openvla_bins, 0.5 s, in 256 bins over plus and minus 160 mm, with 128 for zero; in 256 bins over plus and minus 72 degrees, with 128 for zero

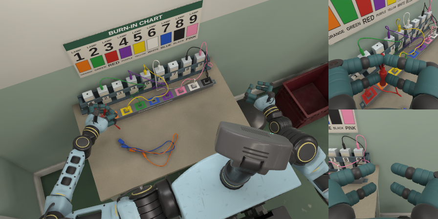R 387 -112 1304, -37 -81 46, 93 -35 14, 21, tips 19 -19 109, 19 19 109, -19 19 109, -19 -19 109. L -235 -11 1216, 26 -66 70, 94 35 -2, 0, tips 19 6 107, 19 -7 107, -19 -11 109, -19 10 108. Base. Camera 2125, -1 -41 -91

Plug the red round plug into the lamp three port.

128 128 128 128 128 128 48 128 128 128 128 128 128 128 128 128 128 128 128 135 44 163 152 118 82 0 128 128 128 128 128 128 128 128 128 128 128 128 128 128 128
